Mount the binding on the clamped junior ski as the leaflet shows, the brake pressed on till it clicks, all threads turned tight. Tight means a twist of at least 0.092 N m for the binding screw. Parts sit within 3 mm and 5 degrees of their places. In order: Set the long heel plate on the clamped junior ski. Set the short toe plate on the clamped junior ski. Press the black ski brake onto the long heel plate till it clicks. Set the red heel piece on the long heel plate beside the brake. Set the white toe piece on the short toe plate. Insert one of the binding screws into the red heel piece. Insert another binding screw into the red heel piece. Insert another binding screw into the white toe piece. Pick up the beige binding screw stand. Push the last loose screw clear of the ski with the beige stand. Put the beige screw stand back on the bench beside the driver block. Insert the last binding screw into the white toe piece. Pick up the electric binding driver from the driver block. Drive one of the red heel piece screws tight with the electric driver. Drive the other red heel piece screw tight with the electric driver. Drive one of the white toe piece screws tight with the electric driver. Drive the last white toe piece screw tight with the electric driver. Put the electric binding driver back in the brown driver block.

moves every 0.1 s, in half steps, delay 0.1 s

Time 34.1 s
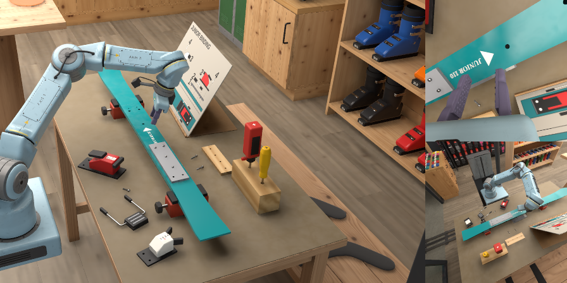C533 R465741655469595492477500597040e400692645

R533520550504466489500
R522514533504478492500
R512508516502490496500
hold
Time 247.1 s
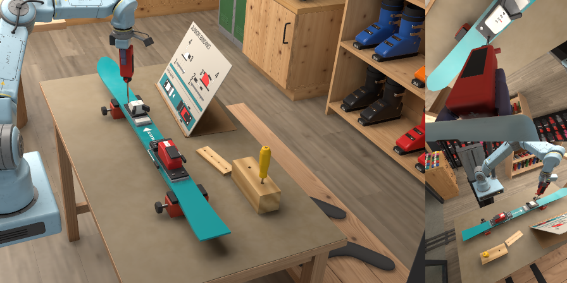C533 R437704676500600500491500400042e368649634

R500516503497502500500
hold
R501516502
R501516502
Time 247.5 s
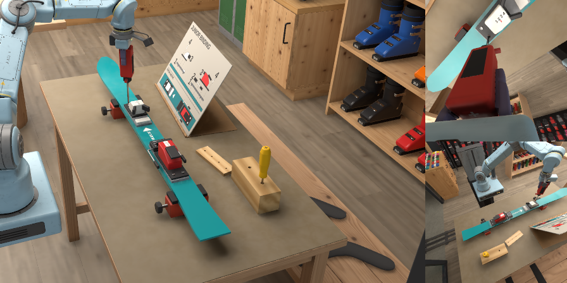C533 R437704676500600500490500400042e368650634

R501516502
hold
R500518500
hold
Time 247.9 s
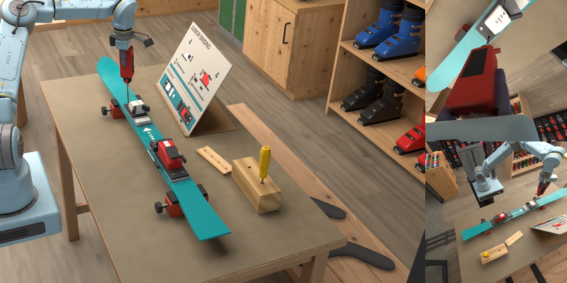C533 R437705676500600500490500400042e367650634

hold
R501516502498502501500
R501516502
hold
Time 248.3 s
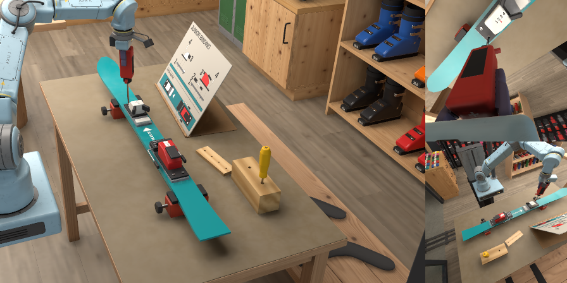C533 R437705676500600500490500401042e368650634

R500518503
hold
hold
hold
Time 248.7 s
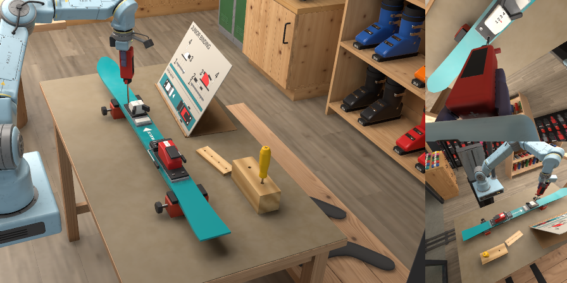C533 R437705676500600500489500401042e368650634

hold
R500516503
hold
R500518503
